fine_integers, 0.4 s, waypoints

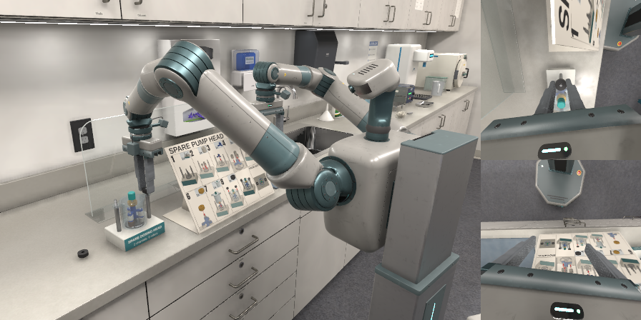R 434 79 235, 0 0 -100, 0 100 0, 128. L 534 491 153, 0 -1 -100, -95 -31 0, 27. Base. Camera -454 902 615, 73 -59 -34, -63 -78 0
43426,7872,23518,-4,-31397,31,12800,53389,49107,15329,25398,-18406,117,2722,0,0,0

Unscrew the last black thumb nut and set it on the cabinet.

43479,7920,23479,-4,-31402,12,12800,53426,49144,15181,28441,-13230,79,1945,-1,-2,0
